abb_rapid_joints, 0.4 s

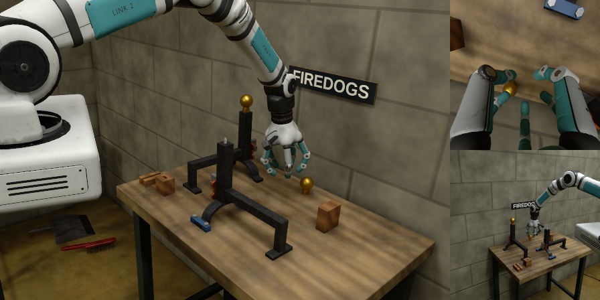R joints -25 65 68 -6 38 -42, 700 280 96, 16 1 -99, 31 95 6, 59, tips 0 -38 146, 36 -12 146, 22 31 147, -22 30 147, -36 -12 146. Torso joints 791. Base. Camera 141 -630 582, 35 86 -38, 93 -36 3
MoveAbsJ [-24.8,64.7,68.3,-5.6,38.3,-42.5], vmax, fine, tool0;
g_MoveTo 59.3;
Set_thumb [0.0,-37.7,146.3];
Set_index [35.8,-11.6,146.5];
Set_middle [22.2,30.8,146.7];
Set_ring [-22.0,30.2,146.7];
Set_little [-36.4,-11.6,146.4];
Set_torso [790.9];
Set_base [0.0,0.0,0.0];

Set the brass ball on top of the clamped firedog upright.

MoveAbsJ [-21.1,72.0,55.9,-1.1,38.5,-67.6], vmax, fine, tool0;
g_MoveTo 59.5;
Set_thumb [0.0,-37.3,146.3];
Set_index [35.7,-11.4,146.5];
Set_middle [21.9,30.8,146.7];
Set_ring [-21.9,29.9,146.6];
Set_little [-36.0,-11.7,146.3];
Set_base [0.0,-0.1,0.0];
